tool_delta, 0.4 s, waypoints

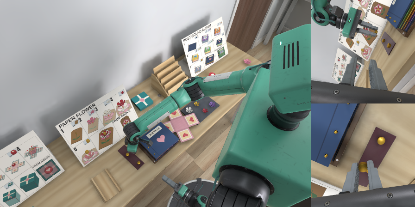R -98 1192 547, 0 100 1, -15 1 -99, 17. L 63 1149 374, -79 3 61, 12 99 10, 23. Base. Camera 2068, 1 81 59, 100 -1 0

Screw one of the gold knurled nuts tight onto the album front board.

R526435475500501483483 L501500500500500500500 B500500500
